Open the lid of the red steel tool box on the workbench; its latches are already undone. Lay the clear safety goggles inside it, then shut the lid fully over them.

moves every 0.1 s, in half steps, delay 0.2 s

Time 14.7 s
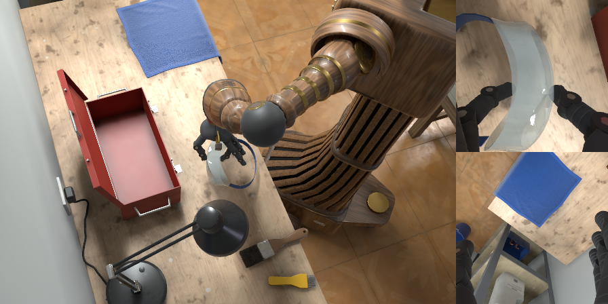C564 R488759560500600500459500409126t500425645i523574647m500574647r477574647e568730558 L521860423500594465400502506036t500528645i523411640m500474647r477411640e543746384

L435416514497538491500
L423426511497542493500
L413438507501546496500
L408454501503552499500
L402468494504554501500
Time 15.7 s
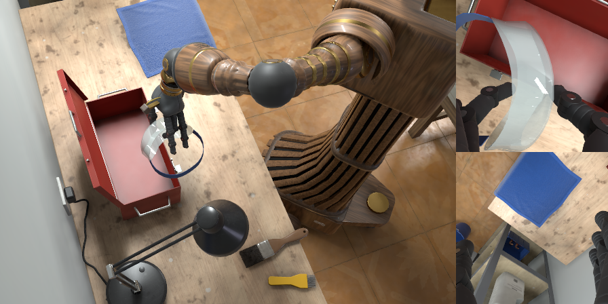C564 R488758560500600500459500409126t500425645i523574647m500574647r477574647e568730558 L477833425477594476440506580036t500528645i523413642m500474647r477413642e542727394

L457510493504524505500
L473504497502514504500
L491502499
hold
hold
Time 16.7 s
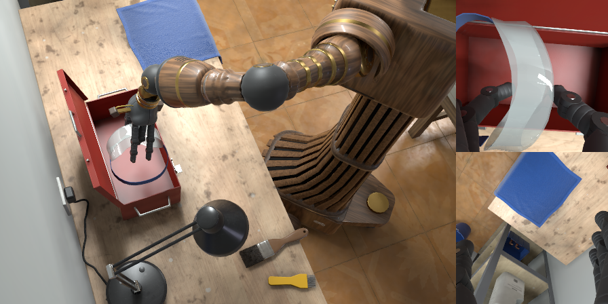C564 R488758560500600500459500409126t500425645i523574647m500574647r477574647e568730558 L463837423468594487462500593036t500528645i523413642m500474647r477413642e539730396

L502552501
L501568498
L501578498
L502580501
L502574501
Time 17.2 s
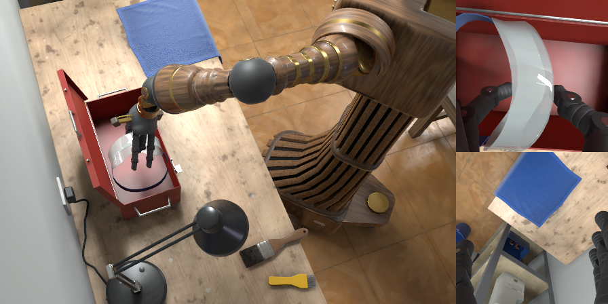C564 R488758560500600500459500409126t500425645i523574647m500574647r477574647e568730558 L462852423469594487461500592036t500528645i523413642m500474647r477413642e530735404

L502564501
L500546500
L503528499
L503512499
hold
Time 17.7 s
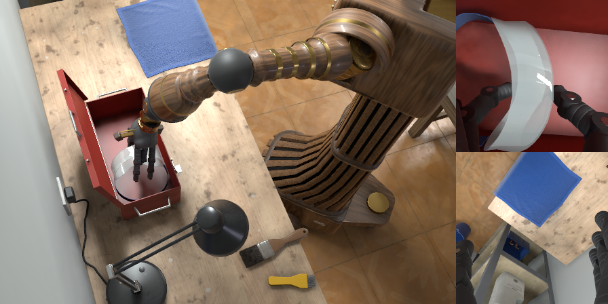C564 R488759560500600500459500409126t500425645i523574647m500574647r477574647e568730558 L462870423469594486461500592036t500528645i523413642m500474647r477413642e523742413

hold
hold
L500498500t500493498m500512497
L500496500t500498499m500504499
L500492500t500501500m500499500
L500484500t500502500m500498500
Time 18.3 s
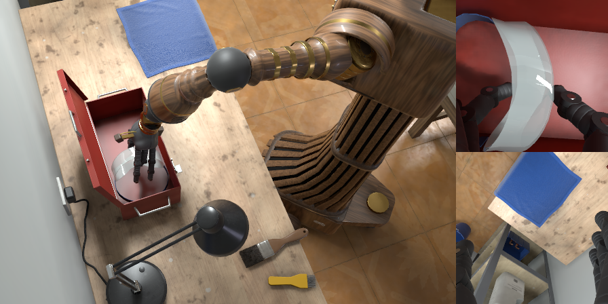C564 R488759560500600500459500409126t500425645i523574647m500574647r477574647e568730558 L462870423468594487461500592037t500528645i523413642m500474647r477413642e523742413

L501468498t500503500m500497500
L501448498500496500500t500504500m500496500
L502424501504482501500t500508500i500492495m500492500r500492495
L503406502509468504500i500488491r500488491
L502398504511458505500i500489492r500489492
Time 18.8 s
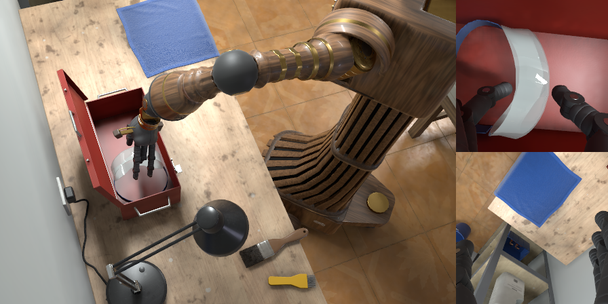C564 R488759560500600500459500409126t500425645i523574647m500574647r477574647e568730558 L462859423469594486456499590047t500533645i523412641m500469647r477412641e528737407

L502396504512452503500i500492493r500492493
L499394504512450503500i500494495r500494495
L496394502513450506500m500499500
L492396502513448506500
L488396499514448505500i500498498r500498498
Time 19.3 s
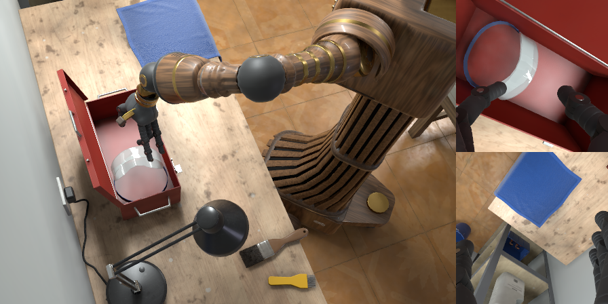C564 R488759560500600500459500409126t500425645i523574647m500574647r477574647e568730558 L462830424471594484422486562056t500538645i523400631m500464647r477400631e540726398

L482396498514448505500
L476398493514446505500i500499499r500499499
L466402489517444504500i500497498r500497498
L457408485518444505500
L443418481520446506500i500499499r500499499
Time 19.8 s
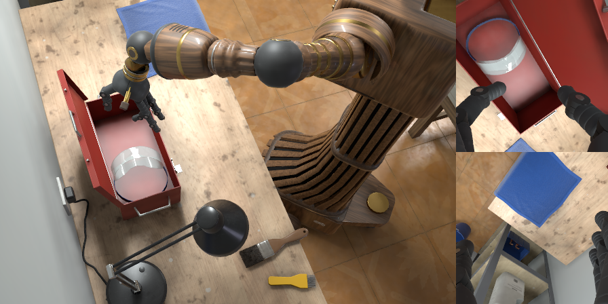C564 R488758560500600500459500409126t500425645i523574647m500574647r477574647e568730558 L457803422475595483404477513056t500538645i523399631m500464647r477399631e545715403

L432434476520448506500
L430462472515458506500
L434488472514470505500
L451504479509482504500
L470510487505492503500
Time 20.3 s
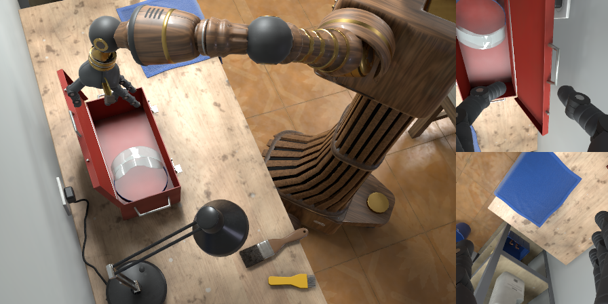C564 R488759560500600500459500409126t500425645i523574647m500574647r477574647e568730558 L440789416477597489409475468056t500538645i523398629m500464647r477398629e537716414

L487506494
L499500497499500502500
hold
hold
L494518498t500496500m500504500
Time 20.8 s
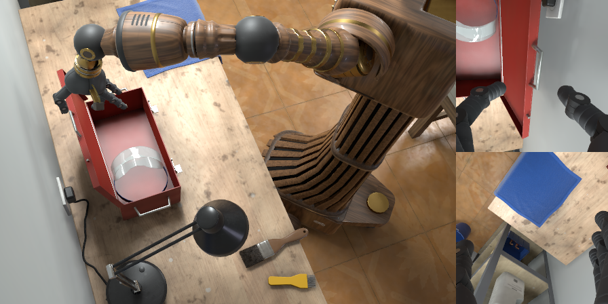C564 R488758560500600500459500409126t500425645i523574647m500574647r477574647e568730558 L436790415476597490410474464056t500538645i523398629m500464647r477398629e534718416

L489538495t500492500m500507500
L487550494t500493499i500501501m500510498r500501501
L489550495t500497500i500500499m500503500r500500499
L491542496t500495500m500505500
L495532497i500499499m500503501r500499499
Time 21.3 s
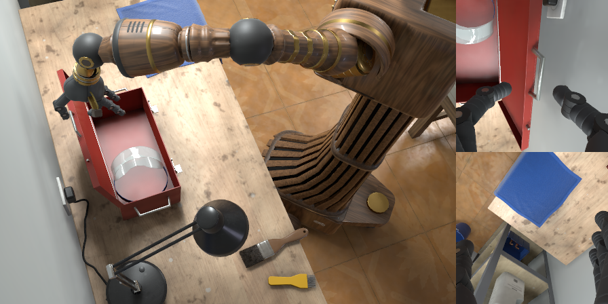C564 R488759560500600500459500409126t500425645i523574647m500574647r477574647e568730558 L433800414476597490410474464043t500532645i523398630m500472646r477398630e530723417

L504522501t500495499i500499500m500508498r500499500
L517514507t500487497i500502502m500520494r500502502
L539504514498498506500t500497499i500501501m500504499r500501501
L562500523496498509500t500501501m500494502
L575504529494500513500t500505502
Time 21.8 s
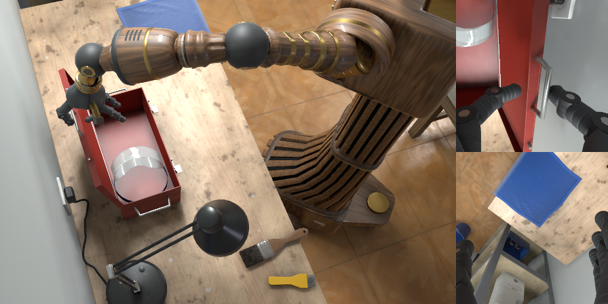C564 R487759560500600500459500409126t500425645i523574647m500574647r477574647e568730558 L436806415475596489411472464020t500523643i523399630m500485643r477399630e532722413

L581514530494500515500i500499499r500499499
L581528533494500515500
L580538532493500517500
L578550531490500518500t500500499
L578562531490500518500
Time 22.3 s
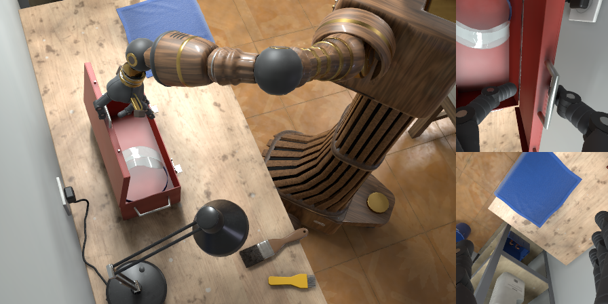C564 R488758560500600500459500409126t500425645i523574647m500574647r477574647e568730558 L457811423461591484416458466035t500528645i523398629m500475646r477398629e547721394

L574574530493500517500
L568584529493500517500
L561588524492500519500
L556586524492500519500t500500501m500503500
L549582521493500517500
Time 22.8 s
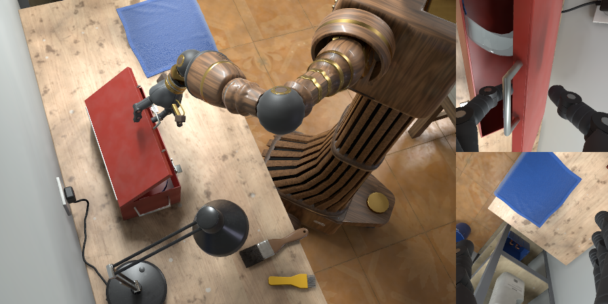C564 R488758559500600500459500409126t500425645i523574647m500574647r477574647e568730558 L476832431446581478425441469038t500527644i523398629m500472647r477398629e547736385

L538576519494500515500m500504499
L529566515495500511500m500504499
L516556508497500508500
L508544503498500506500
L504532501m500503499
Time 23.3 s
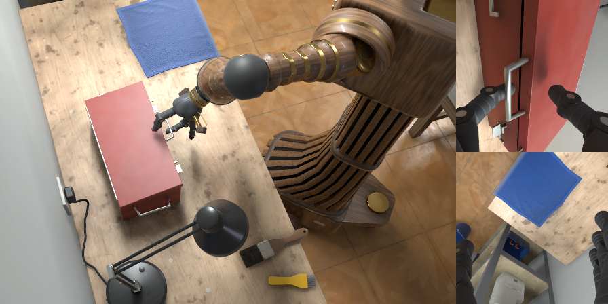C564 R488759560500600500459500409126t500425645i523574647m500574647r477574647e568730558 L485852435436572474433431473036t500528645i523398629m500474647r477398629e528735408

L503520499
hold
L502500501m500499501
hold
hold
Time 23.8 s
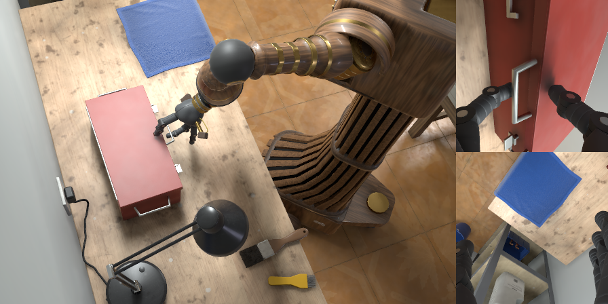C564 R488758560500600500459500409126t500425645i523574647m500574647r477574647e568730558 L485857435435571473434430473034t500527645i523398629m500476646r477398629e524737415

L515494506t500507500m500491500
L533484512t500516500m500483500
L544466517501500498500t500523500m500477500
L547450520504500493500t500526499m500474499
L537444513508500481500t500527499m500473499
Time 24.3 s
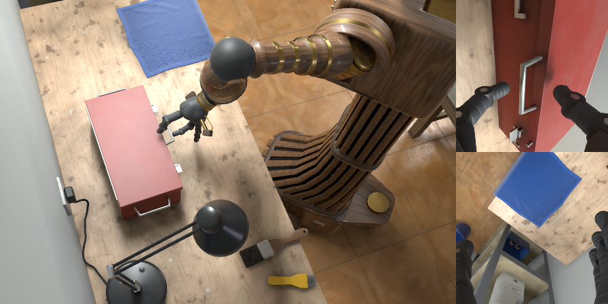C564 R488759560500600500459500409126t500425645i523574647m500574647r477574647e568730558 L491853437435572474434430473062t500540646i523398629m500460647r477398629e525735414

L525448505510500471500t500527500m500475500
L518448502512500467500t500518500m500483499
L512446503514500468500t500509500
L507446504513500470500t500506499
L504450505511500473500t500504499
